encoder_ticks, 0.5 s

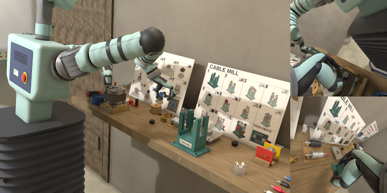R joints 115 87 -116 130 -146 98 -88, 431 -343 153, 0 0 -100, 60 -80 0, 9, tips 14 24 91, 14 55 92, 5 36 62. L joints 67 48 -54 110 -103 84 116, 388 41 122, 0 -1 -100, 34 94 -1, 1, tips 14 -29 90, 16 -47 92, 6 -37 58. Torso joints 253. Base. Camera -532 -1280 612, 64 70 -32, 75 -66 6
3357,3034,727,3532,389,3165,1050,9,14,24,91,14,55,92,5,36,62,2815,2589,1437,3303,876,3005,3362,1,14,-29,90,16,-47,92,6,-37,58,253,0,0,2048

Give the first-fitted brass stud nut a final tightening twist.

3358,3034,727,3534,389,3167,1050,9,14,24,91,15,55,91,5,37,62,2954,2512,1302,3136,984,3222,2818,0,18,-49,77,20,-26,75,6,-37,55,253,0,0,2048
